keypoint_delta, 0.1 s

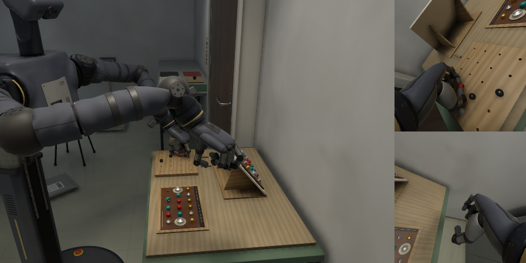R 52 371 639, 0 100 0, 98 0 -20, 28, tips 16 17 107, 16 77 108, 6 43 74, -10 40 66, -21 39 59. L -69 602 1152, 0 100 0, -93 0 36, 2, tips 18 -34 106, 19 -58 108, 7 -44 68, -10 -40 61, -21 -40 55. Base. Camera 625, 0 39 92, 100 -1 0

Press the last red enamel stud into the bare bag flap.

R500500500496500501504500499t500500499i500500500m500500500r500500500l500500499 L500488497504500498496500501t501492496i500508496m500500498r500500498l500500499 B500500500
